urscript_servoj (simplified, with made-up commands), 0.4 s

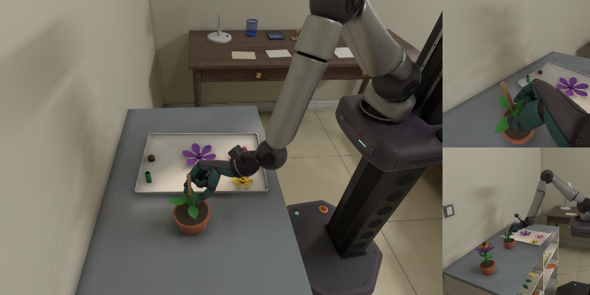R joints -8 51 13 106 48 -45 32, 645 118 930, 62 37 -69, 51 -86 0, 18, tips 15 23 125, 15 70 126, 6 43 74, -10 40 66, -21 39 60. Torso joints 746. Base. Camera 672 592 1533, -15 -72 -68, -98 19 2
servoj([-0.1474, 0.8974, 0.2226, 1.8525, 0.8410, -0.7875, 0.5507])
rq_move(206)
set_thumb([0.015, 0.023, 0.125])
set_index([0.015, 0.070, 0.126])
set_middle([0.006, 0.043, 0.074])
set_ring([-0.010, 0.040, 0.066])
set_little([-0.021, 0.039, 0.060])
set_torso([0.746])
set_base([0.000, 0.000, 0.0000])

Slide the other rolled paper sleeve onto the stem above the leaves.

servoj([-0.0750, 0.7826, 0.2201, 1.9705, 0.7637, -0.7621, 0.5971])
set_ring([-0.010, 0.041, 0.065])
set_little([-0.021, 0.039, 0.059])
